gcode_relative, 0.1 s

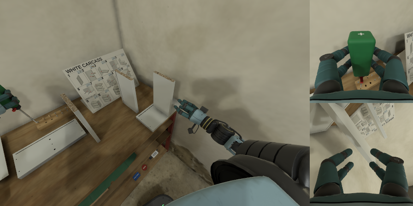R 420 -348 178, 98 22 0, -18 79 58, 39, tips 19 -28 131, 19 28 131, -19 28 131, -19 -28 131. L 764 364 262, 97 -14 -18, -14 -99 0, 34, tips 19 24 130, 19 -27 131, -19 -26 131, -19 25 130. Base. Head -28 46. Camera 124 -38 611, 61 -33 -72, -47 -88 0

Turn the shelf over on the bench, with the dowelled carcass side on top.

T1 G91 G1 X0.3 Y-0.2 Z-3.5 A7.5 B2.0 C0.5 S39.7
T2 G91 G1 X0.0 Y0.0 Z0.0 A0.0 B0.0 C0.0 S19.5
